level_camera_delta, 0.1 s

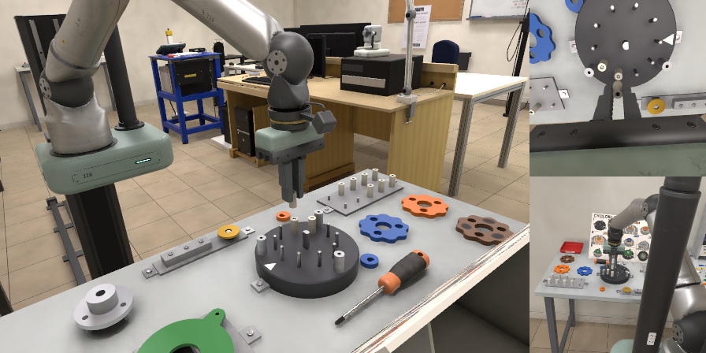R 33 279 558, 0 100 0, -81 0 -59, 13. Base. Camera 389, -2 40 92, 100 6 0

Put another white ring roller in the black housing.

R478510479500500500487 B500500500
